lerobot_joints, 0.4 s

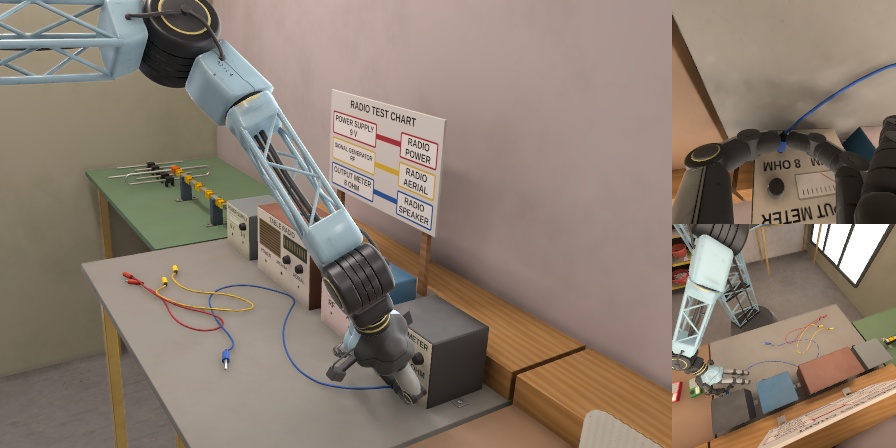R joints 22 85 -45 85 -65 -53 -7, 618 -574 41, 46 -7 -88, 43 89 16, 6, tips 0 -16 158, 30 124 157, 0 13 162, -30 126 155. Torso joints 749. Camera -293 -934 680, 83 44 -34, 48 -88 3
{"j1.pos": 21.9, "j2.pos": 85.3, "j3.pos": -45.2, "j4.pos": 85.5, "j5.pos": -65.3, "j6.pos": -53.3, "j7.pos": -6.8, "grip.pos": 4, "thumb_x.pos": 0.0, "thumb_y.pos": -16.5, "thumb_z.pos": 157.8, "index_x.pos": 30.3, "index_y.pos": 124.2, "index_z.pos": 157.5, "middle_x.pos": 0.0, "middle_y.pos": 12.8, "middle_z.pos": 162.3, "ring_x.pos": -30.3, "ring_y.pos": 126.2, "ring_z.pos": 155.1, "t1.pos": 748.7}

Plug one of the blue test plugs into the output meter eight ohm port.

{"j1.pos": 21.8, "j2.pos": 85.1, "j3.pos": -45.1, "j4.pos": 86.2, "j5.pos": -64.8, "j6.pos": -53.5, "j7.pos": -7.6, "grip.pos": 7, "thumb_x.pos": 0.0, "thumb_y.pos": -18.2, "thumb_z.pos": 158.1, "index_x.pos": 30.3, "index_y.pos": 124.0, "index_z.pos": 157.7, "middle_x.pos": 0.0, "middle_y.pos": 15.0, "middle_z.pos": 162.3, "ring_x.pos": -30.3, "ring_y.pos": 125.6, "ring_z.pos": 155.9, "t1.pos": 748.7}
